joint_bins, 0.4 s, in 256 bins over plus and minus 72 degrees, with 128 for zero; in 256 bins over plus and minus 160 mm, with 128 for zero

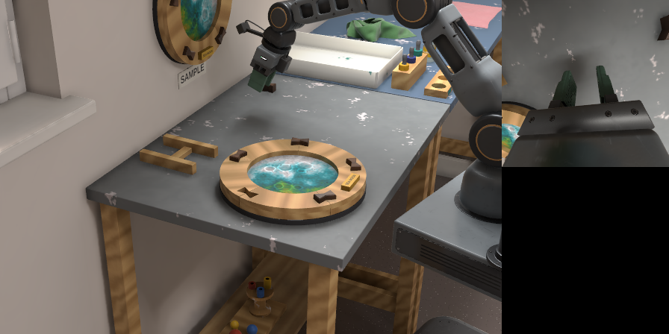R joints -5 35 76 6 47 -14, 662 70 93, 36 11 -93, 28 -96 0, 36. Torso joints 374. Base. Camera -475 1318 749, 60 -64 -47, -73 -68 -1

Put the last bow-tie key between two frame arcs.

144 153 89 135 145 109 97 128 128 128 128
